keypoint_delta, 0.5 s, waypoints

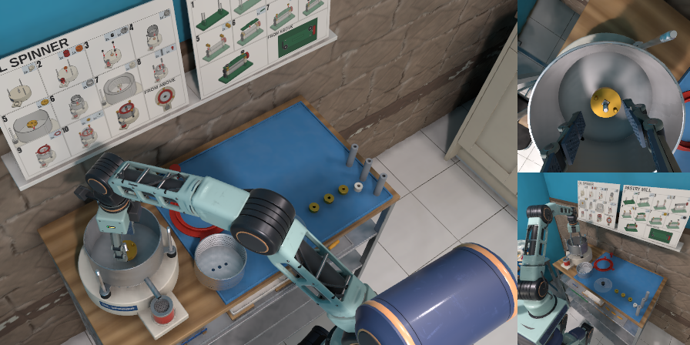R -239 1267 674, 0 100 0, 9 0 100, 61. Base. Camera 1445, 5 82 57, 100 -6 0

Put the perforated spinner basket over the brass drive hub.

R557415483482500505519499497
